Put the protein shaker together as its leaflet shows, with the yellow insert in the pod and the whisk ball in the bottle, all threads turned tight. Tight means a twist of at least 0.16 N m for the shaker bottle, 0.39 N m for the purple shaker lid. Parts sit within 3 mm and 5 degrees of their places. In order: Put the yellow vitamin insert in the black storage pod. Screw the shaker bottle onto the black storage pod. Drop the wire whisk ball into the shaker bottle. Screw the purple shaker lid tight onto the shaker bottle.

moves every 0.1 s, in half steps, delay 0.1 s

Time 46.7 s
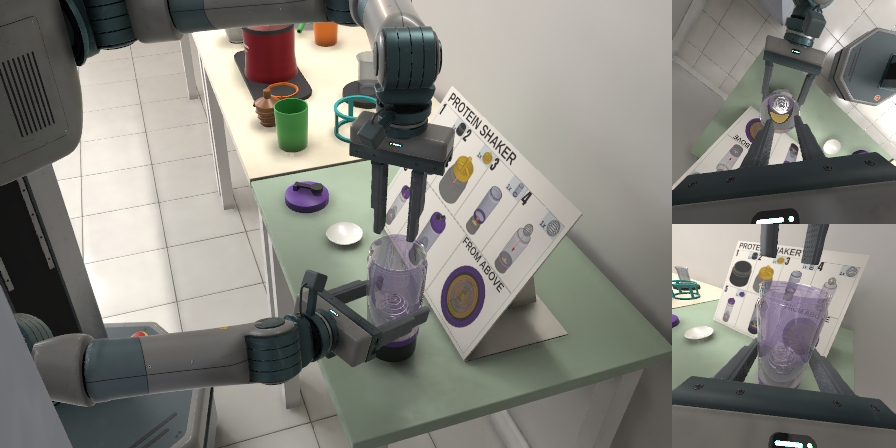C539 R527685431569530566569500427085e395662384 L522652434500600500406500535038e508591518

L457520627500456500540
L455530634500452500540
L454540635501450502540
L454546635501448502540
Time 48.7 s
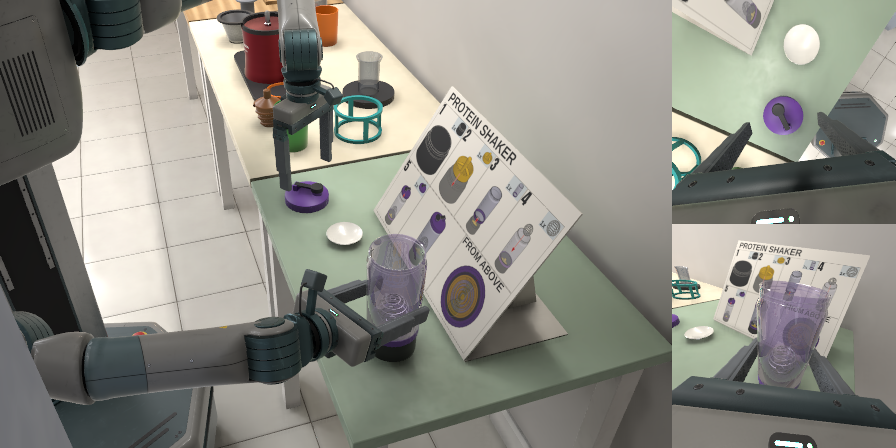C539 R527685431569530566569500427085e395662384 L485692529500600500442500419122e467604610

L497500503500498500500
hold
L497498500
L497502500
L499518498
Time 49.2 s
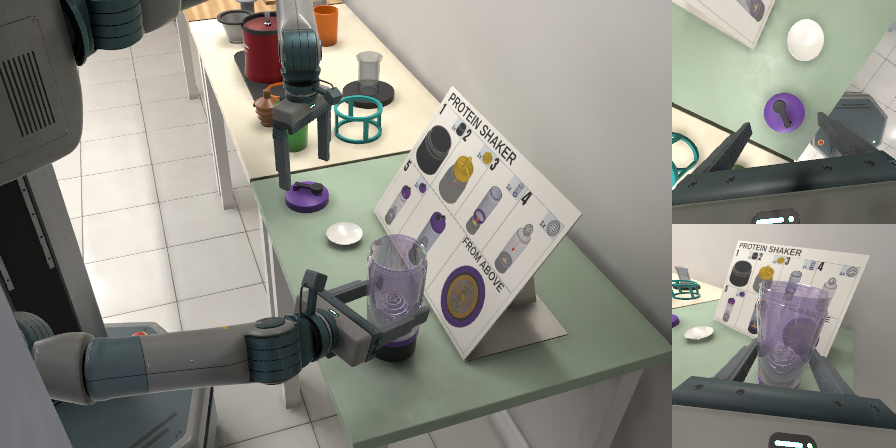C539 R527685431569530566569500427085e395662384 L485692530500600500443500418122e467604610

L500538497
L500558497
L500568497
L499562498
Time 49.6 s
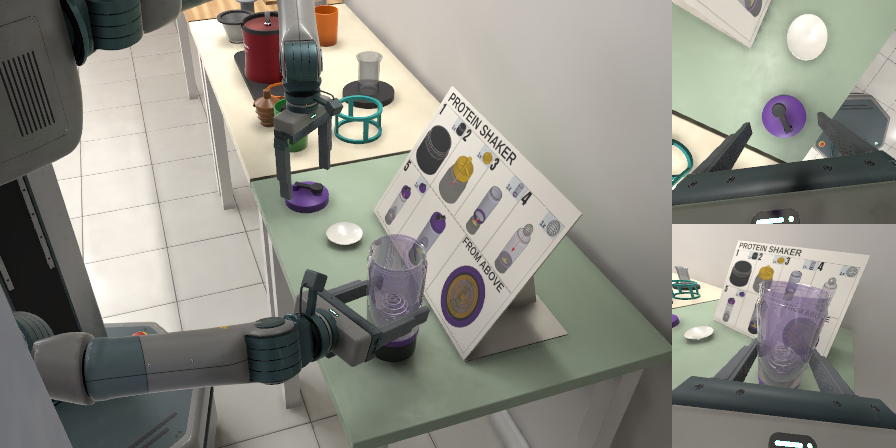C539 R527685431569530566569500427085e395662384 L485700529500600500443500418122e470605608

L497550500
L497532500
L497518500
L497508500
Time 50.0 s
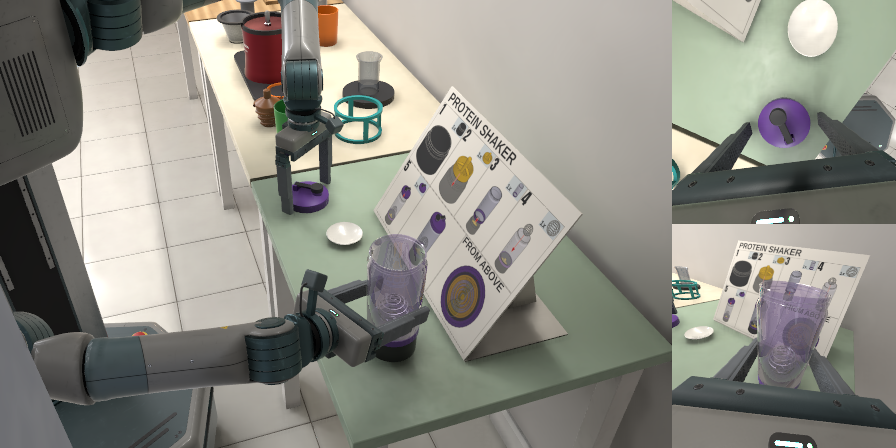C539 R527685431569530566569500427085e395662384 L485707529500600500443500418122e472605606

hold
hold
hold
L497498500500500500460
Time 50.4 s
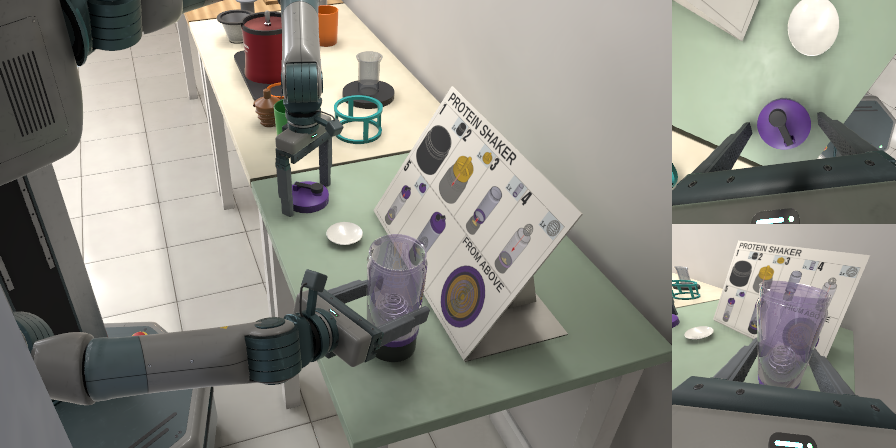C539 R527685431569530566569500427085e395662384 L485708529500600500443500418122e473606606

L497498500500500500460
L497498500500500500475
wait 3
L499482498
L502466493500496500500
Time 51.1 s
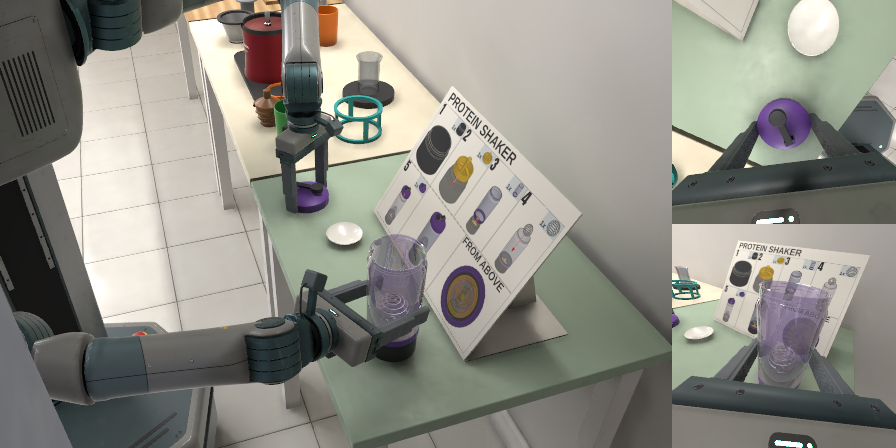C539 R527685431569530566569500427085e395662384 L485708529500600500443500418093e472606606

L509450477500488500500
L518442456500478500500
L531432430500468500500
L538422414500458500500
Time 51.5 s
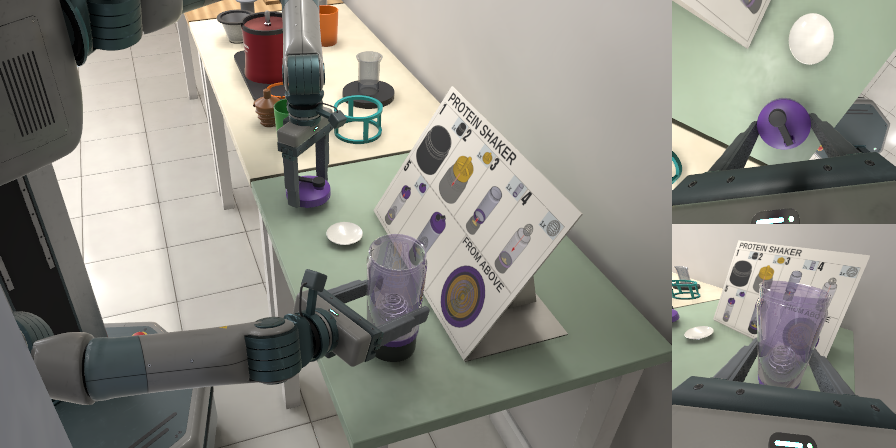C539 R527685431569530566569500427085e395662384 L487700525500600500449500414093e475606603

L543416402500454500500
Re504498505 L542412397500452500500e573490416
L542412397500452500500
L541410396500452497500
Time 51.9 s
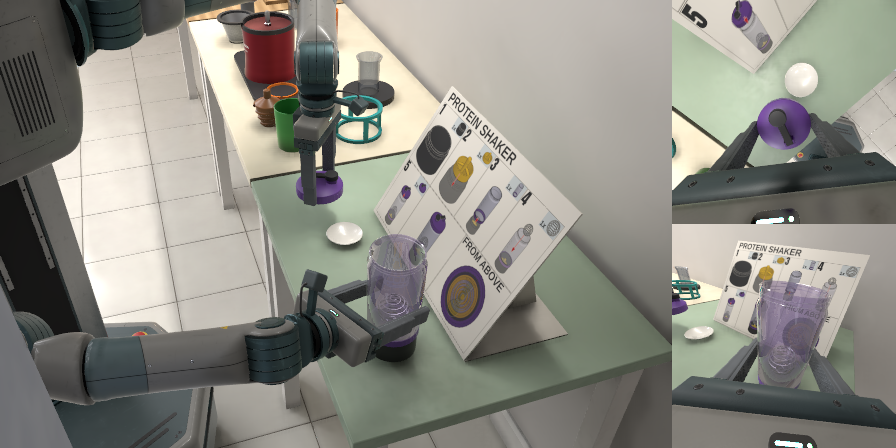C539 R527685431569530566569500427085e395662384 L494688510499600500472500404093e486605591

L541408393500450497500
L540414391499452498500
L539416390500452500500
L539420387500452500500
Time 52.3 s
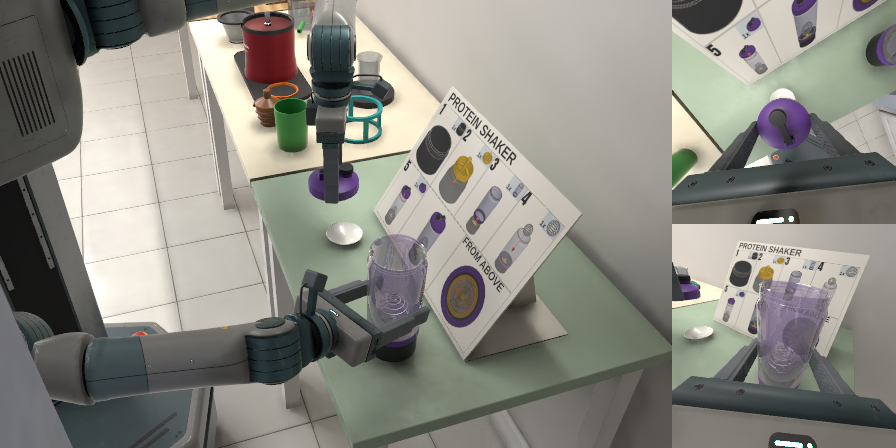C539 R527685431569530566569500427085e395662384 L502673492500600500500500400093e497601575

L538424386500452500500e547460385
L538428383499452498500e542464382
L538432380499452498500e535460380
L537438378499452498500
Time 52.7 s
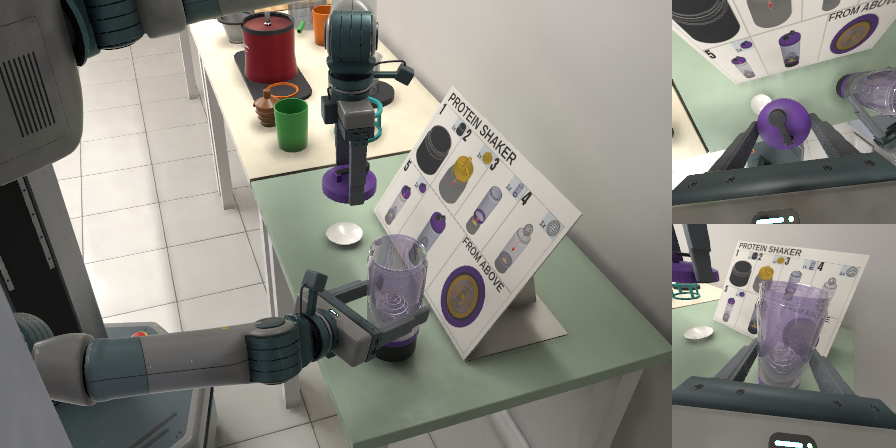C539 R527685431569530566569500427085e395662384 L508661473500600500527501404093e504595556

L537448376499452498500
L539452371499452498500
L540462370499452498500
L540470370499452498500
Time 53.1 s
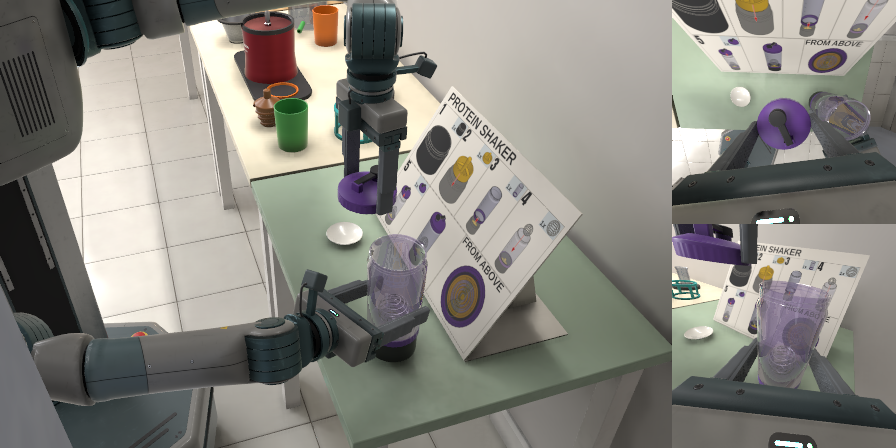C539 R527685431569530566569500427085e395662384 L515653453499600500553501415093e508590535

L537482376500454497500e499484368
L533494387500458497500e494488377
L525508414499468496500
L516520445497480497500
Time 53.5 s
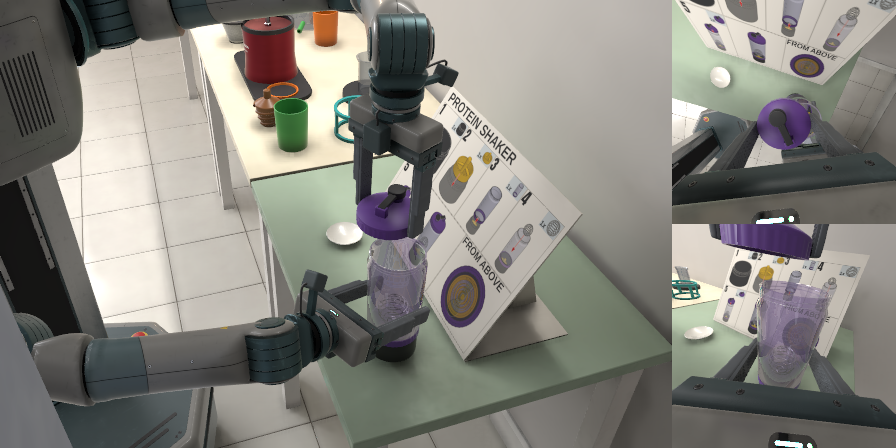C539 R527685431569530566569500427085e395662384 L522650433499600501573501431093e508587515

L508528472497490497500
L502528490
L497518497
hold
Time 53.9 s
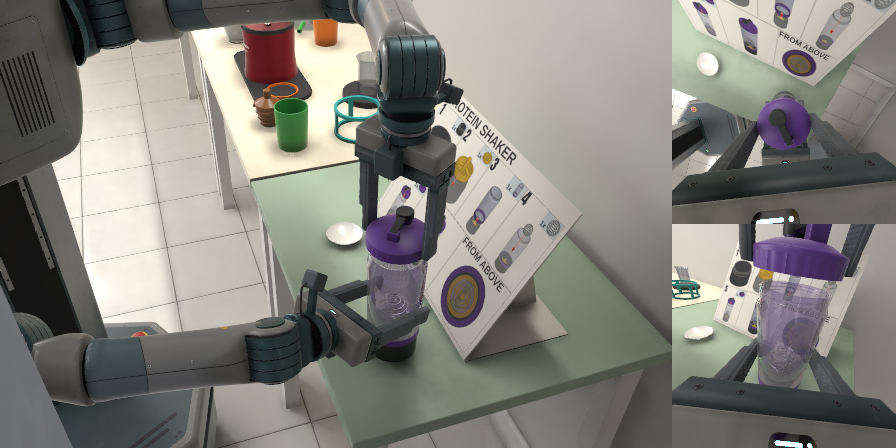C539 R527685431569530566569500427085e395662384 L524655428500600500577500436093e508590512

L497502500
hold
hold
hold
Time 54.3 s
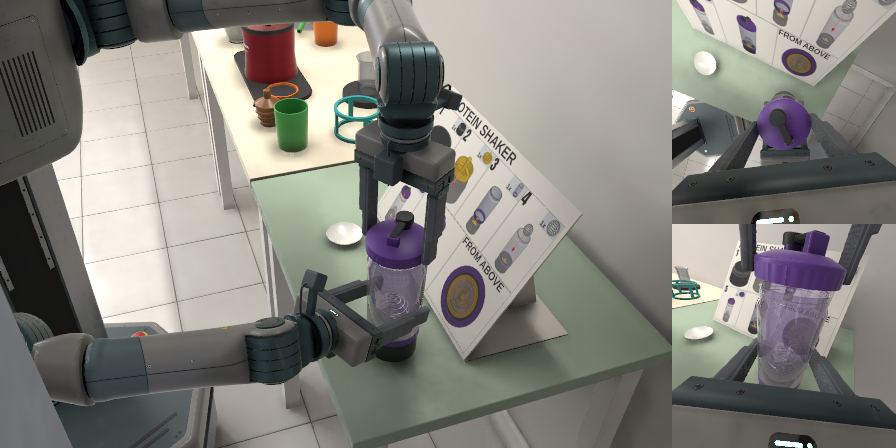C539 R527685431569530566569500427085e395662384 L524656428500600500577500436093e508590512

L497500503
L500502503
L500508503
L498512501
L497514500
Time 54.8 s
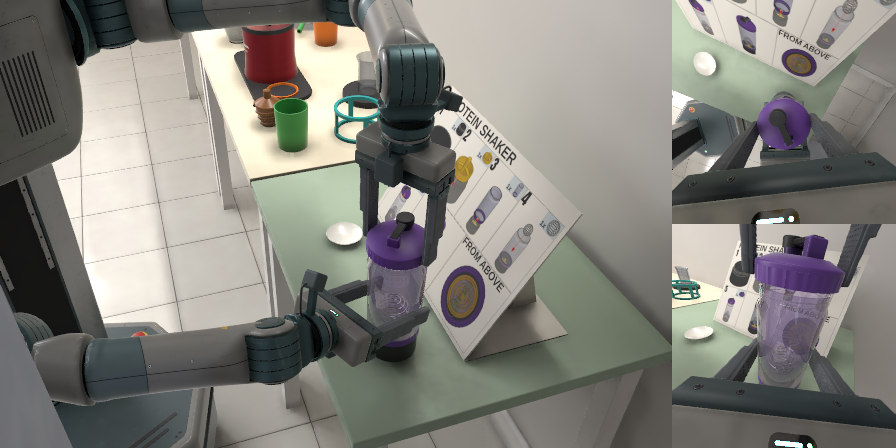C539 R527685431569530566569500427085e395662384 L524657428500600500577500436093e508591512

L496514501
L497512500
L497512500
hold
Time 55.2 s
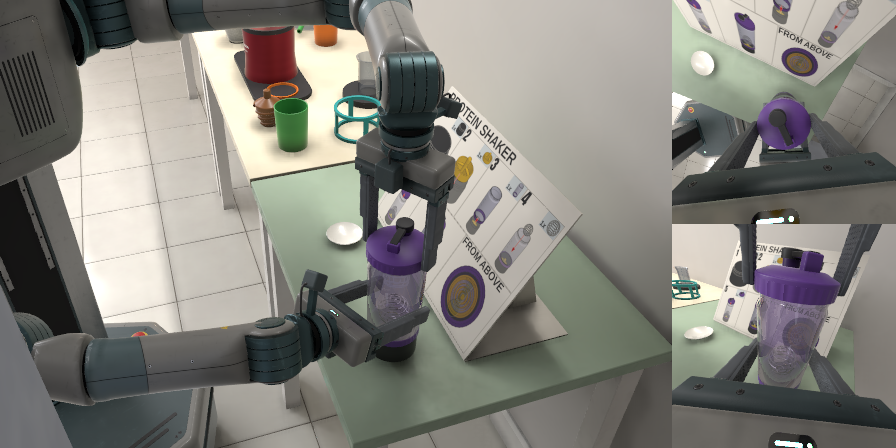C539 R527685431569530566569500427085e395662384 L524659428500600500577500436093e508592512

L497502500
hold
hold
L498502501500526500500
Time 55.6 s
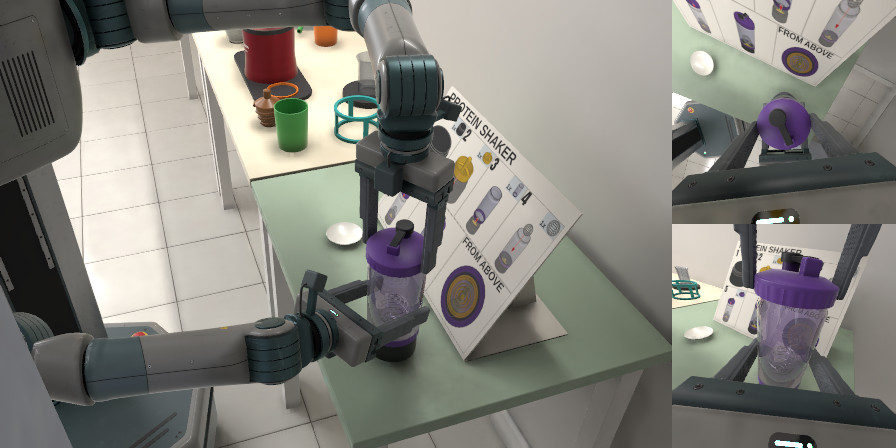C539 R527685431569530566569500427085e395662384 L524660428500600500577500436093e508592512

L498502501500558500500
L497502500500596500500e501510494
L497502500500620500500
L497502500500636500500e499504496
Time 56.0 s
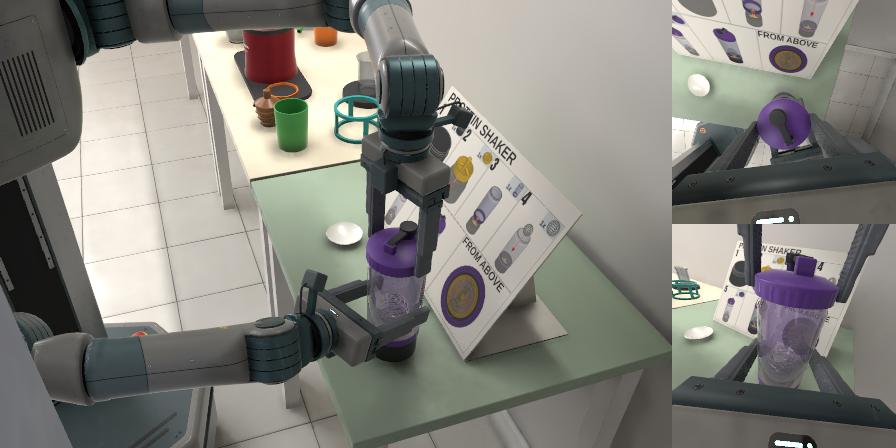C539 R527685431569530566569500427085e395661384 L524660428500600500544500410093e508593512

L498502501500642500500
L498502501500644500500
L498502501501644502500
L497502503502644499500e501510492
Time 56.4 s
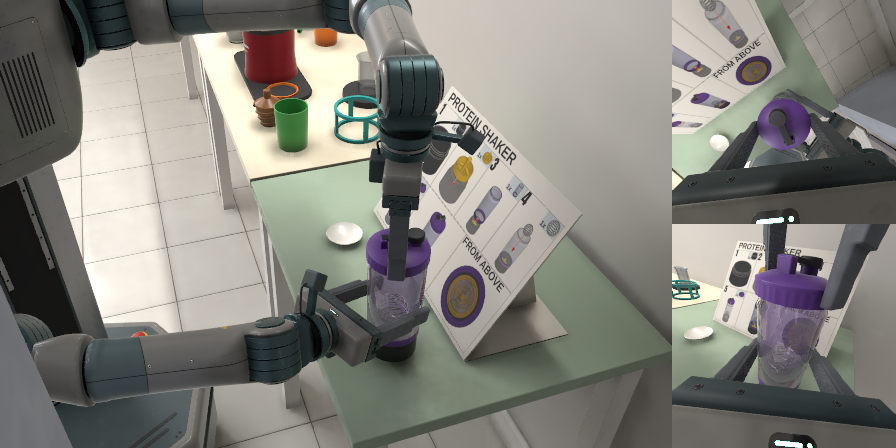C539 R527685431569530566569500427085e395662384 L524660428500600499466500406093e508594512

L496504501502644499500
L497504503502644499500
L498502501502644499500e499504490
L498502501503644500500
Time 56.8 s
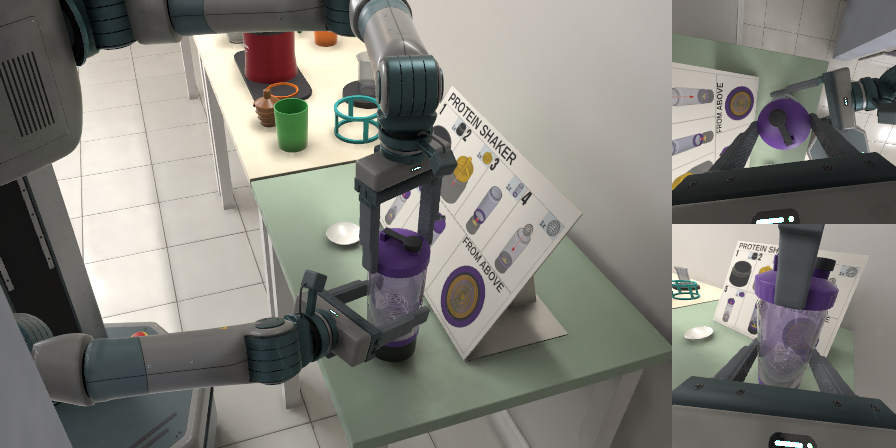C539 R527685431569530566569500427085e395662384 L524660428500600499409500459093e508595512

L498504501502644499500
L497504503502644499500
L497504503502644499500e499506493
L498504501502646499500
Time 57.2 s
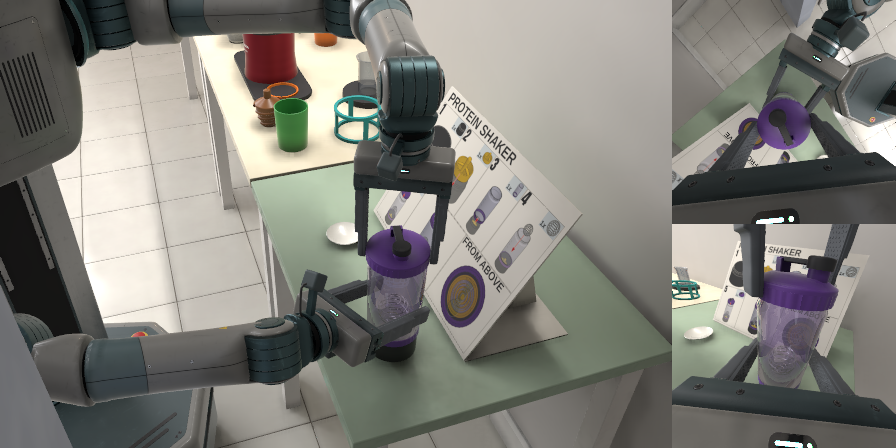C539 R527685431569530566569500427085e395662384 L524660428500600499407500537093e508596512

L498504501502646499500
L498504501502644499500
L498504501502644499500e499504493
L498504501502644499500
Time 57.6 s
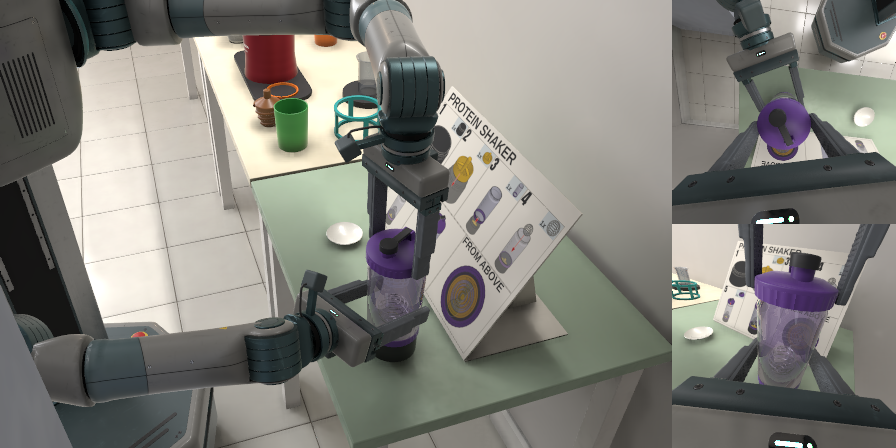C539 R527685431569530566569500427085e395662384 L524660428500600500463500593093e508597512

L498504501502644499500
L498504501500644500500
L498504501500644500500e499504496
L498504501500644500500
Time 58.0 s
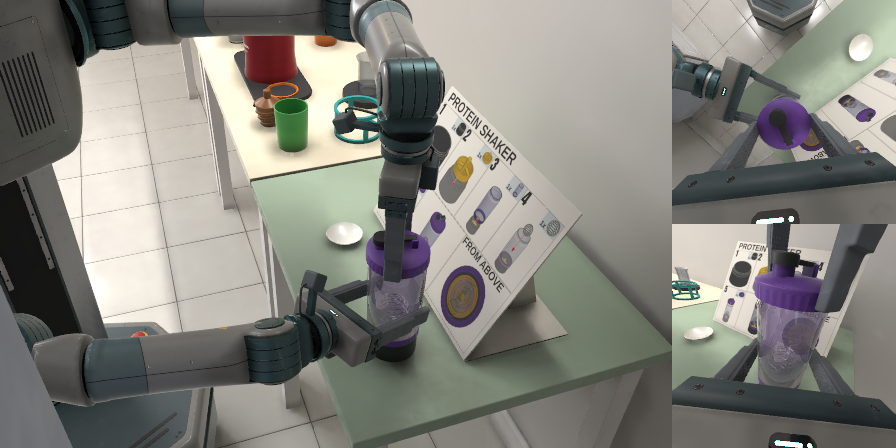C539 R527685431569530566569500427085e395662384 L524661428500600500541500591093e508597512

L498504501499640498500
L498504501499616498500
L498504501500586500500
L498502501500552500500
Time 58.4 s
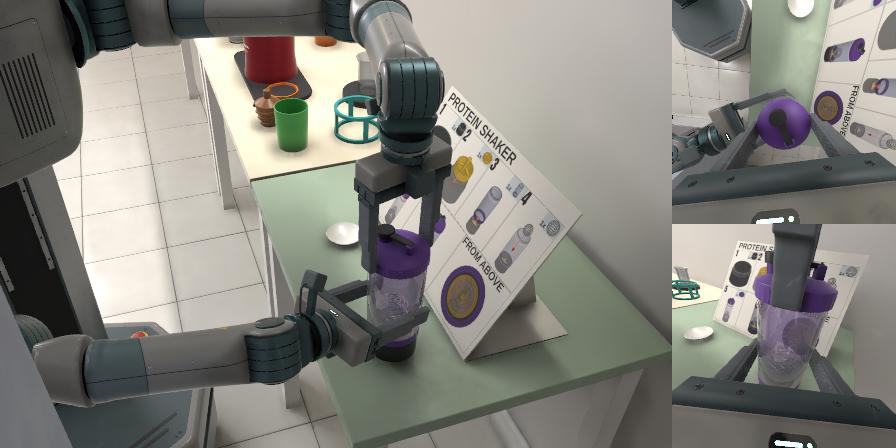C539 R527685431569530566569500427085e395662384 L524661428500600500590500545093e508598512

L498504501500526500514
hold
hold
hold
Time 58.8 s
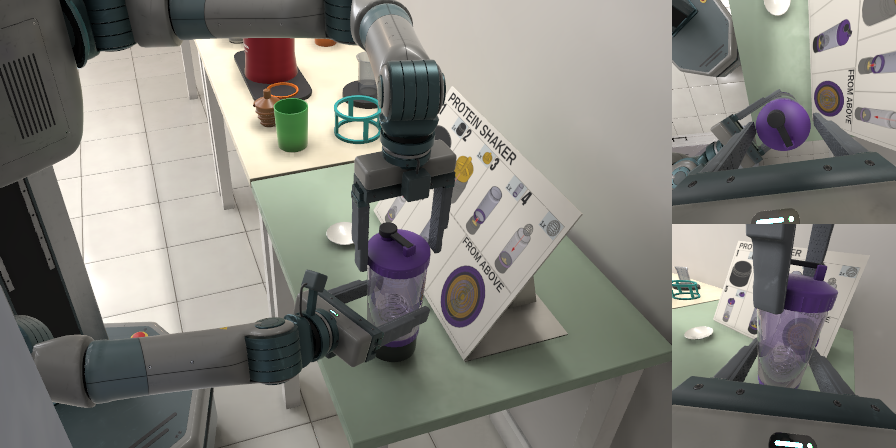C539 R527685431569530566569500427085e395662384 L524662428500600500594500534107e508598512

L496496501502494499500
L497496500502466499500
L497496500500434500500e499492493
L497496500499398498500
L497496500499376498500
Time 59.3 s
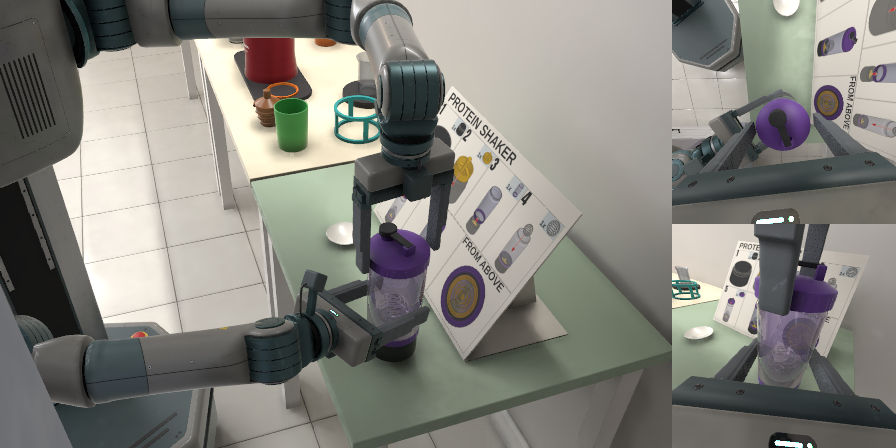C539 R527685431569530566569500427085e395662384 L524661428500600500584500554107e508597512

L496498501500364500500
L497498500500360500500e499502493
L497498500500360500500
L497498500500360500500
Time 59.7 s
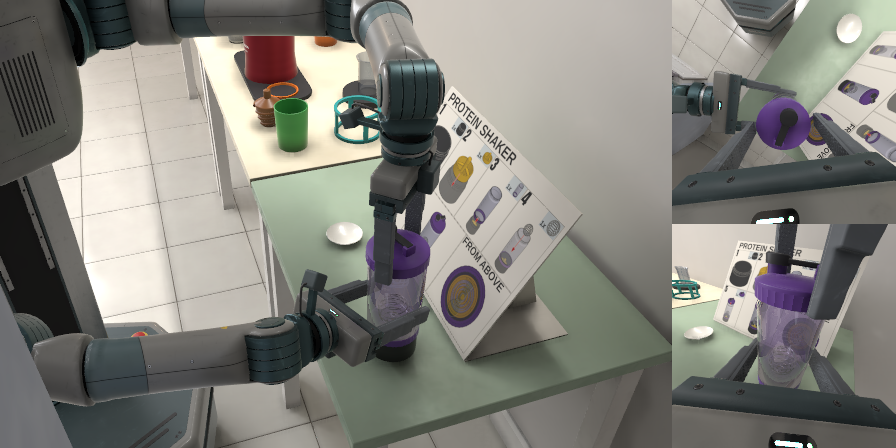C539 R527685431569530566569500427085e395662384 L524661428500600500525500597107e508597512

L496498501500360500500e499496493
L496498501500358500500
L497498500500358500500
L496496498500358500500
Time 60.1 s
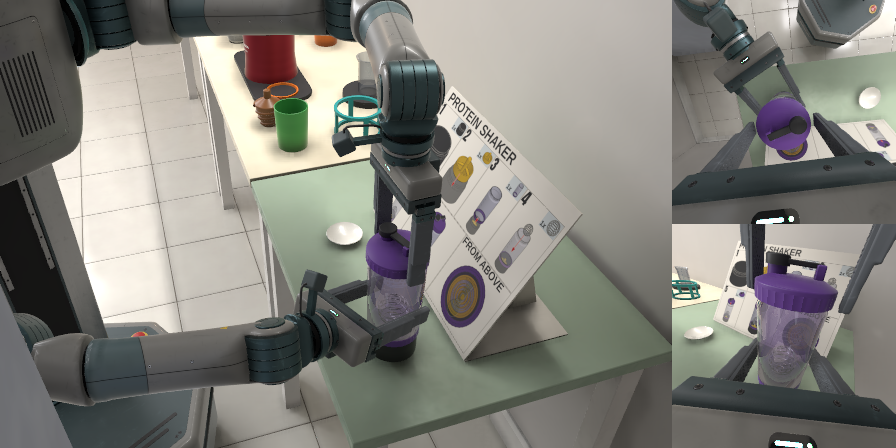C539 R527685431569530566569500427085e395662384 L524661428500600500448500585107e508597512

L497496500500358500500e499498490
L497496500500362500500
L497496500500382500500
L496498501500406500500
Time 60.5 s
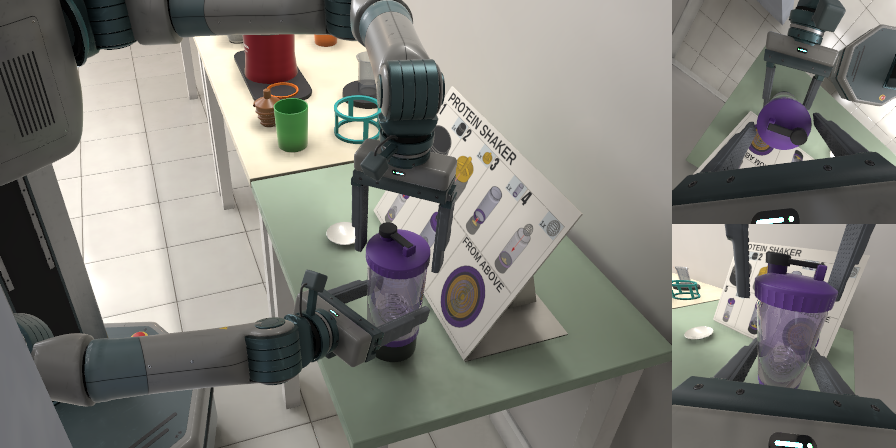C539 R527685431569530566569500427085e395662384 L524661428500600500403500523107e508596512

L496498501500442500500
hold
hold
hold
